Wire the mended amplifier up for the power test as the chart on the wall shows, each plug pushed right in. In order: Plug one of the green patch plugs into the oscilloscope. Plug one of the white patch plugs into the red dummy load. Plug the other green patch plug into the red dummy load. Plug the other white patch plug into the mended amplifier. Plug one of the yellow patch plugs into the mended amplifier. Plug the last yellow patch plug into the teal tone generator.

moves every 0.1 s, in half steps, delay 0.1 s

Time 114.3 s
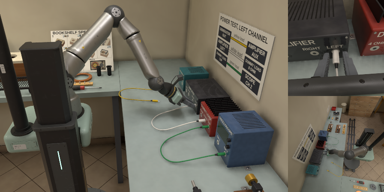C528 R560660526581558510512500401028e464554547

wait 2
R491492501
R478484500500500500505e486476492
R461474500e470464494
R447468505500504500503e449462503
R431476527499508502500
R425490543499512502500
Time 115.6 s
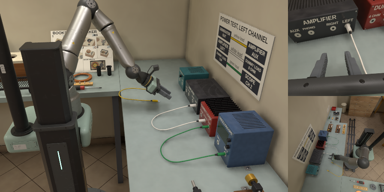C528 R530653540581559497497500400037e429548560

R425504554500516500503
R430508552500516500500
R440514543499512502500
R464520525499508502500
R488524508
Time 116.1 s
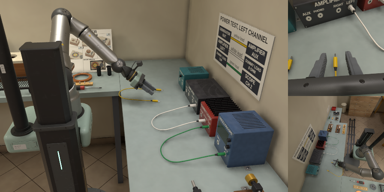C528 R509655554579560486483500401040e394562570

R499516502
hold
hold
R507510498500500500496
R514520497500500500487
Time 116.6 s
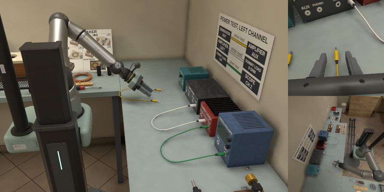C528 R508658555579560485481500402040e392567572

R521532495
R524540494e548518515
R519536497e541516512
R510526497e522512509
Re509508504
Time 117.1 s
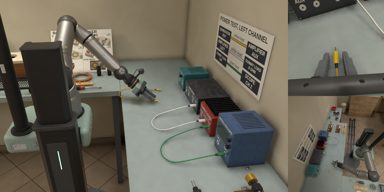C528 R513667553579560485481500402027e401571576

R502504501500500500497
hold
R500500500500500500476
hold
hold
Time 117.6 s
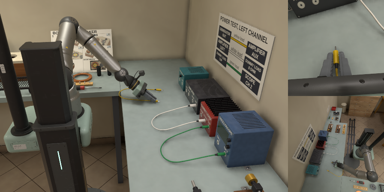C528 R514668553579560485481500402011e402572576

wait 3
R500488500
R502474501
R517462507500496500500
R537458515500490500500
R561468524500482500500
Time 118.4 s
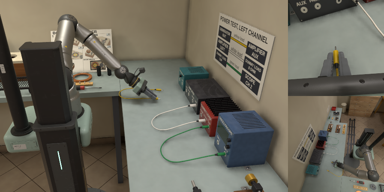C528 R515663554579560486482500402011e402568574

R579484534500476500500e601456473
R588494537503476499500e611462469
R587494537503476499500
R579496534500476500500
R571500528500480500500
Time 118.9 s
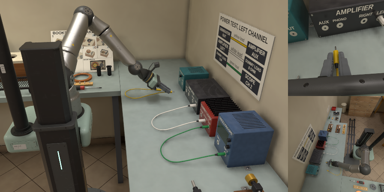C528 R536658563580560502502500400011e427558568

R549506517500488500500
R527510507500494500500
R512508503
hold
hold
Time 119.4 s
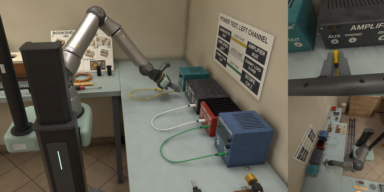C528 R548660567580560510513500401011e440558564

hold
R507500503
R514502503
R516502502
R516500502
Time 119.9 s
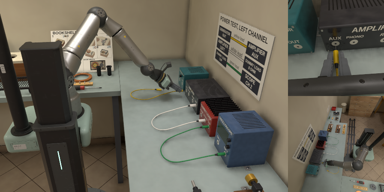C528 R550660568580560510513499401011e441559564

R516500502
R516500502
R516500502
R520498504
R518498503
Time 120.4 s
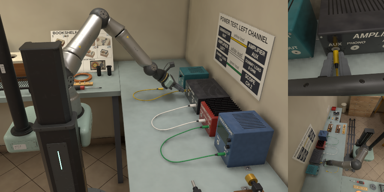C528 R554660568579560510512499401011e444560564

R520498504
R518500503
hold
R508498501
R504500501
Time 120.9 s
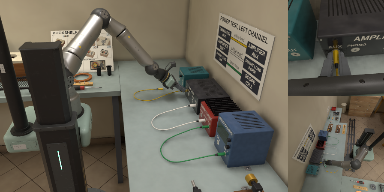C528 R555660569579561509512499401011e445560563

R500500500
R497500501
hold
R496500500
hold
hold
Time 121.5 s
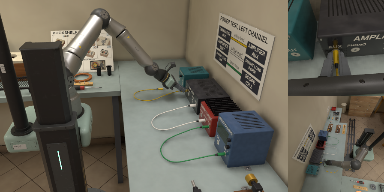C528 R555660569580560510512500401011e445561564

R496500500500500500515
hold
hold
R501500498
hold
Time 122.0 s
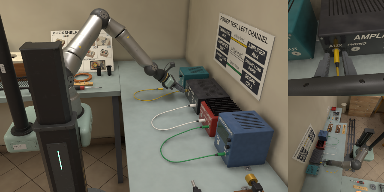C528 R554660569580559510513500401026e444561564

hold
hold
R489492500500500500503
R477482499500500500508e481476493
R455470504500502500500
R438466514
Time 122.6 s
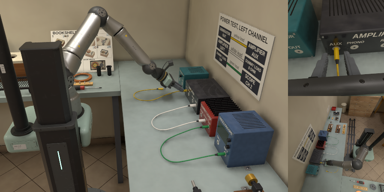C528 R551657568580559510512500401034e442558563

R424476539501506498500
R423492558501510498504
R421500570499510497500
R424502567500510496500
R429508564500510496500
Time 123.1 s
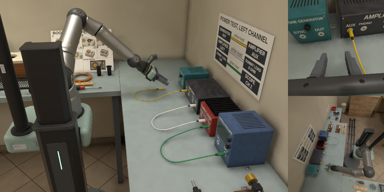C528 R529653581581558504506500400038e415561571

R439512555499508497500
R461520534501506498500
R484524513501502498503
R499518502
R500506500500500500500
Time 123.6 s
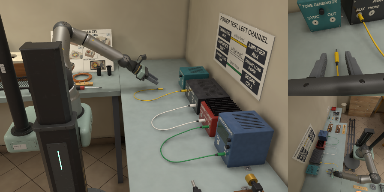C528 R518658591583556500500500400041e393578577

hold
hold
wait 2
R506510500500500500495
R513520499500500500486
R522532500
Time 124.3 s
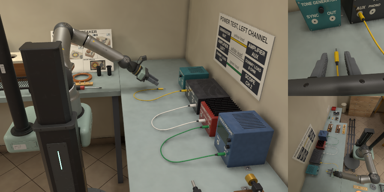C528 R519660591583556500500500400027e393580578

R524540499
R520536499500502500500
R511524500
R503512499
hold
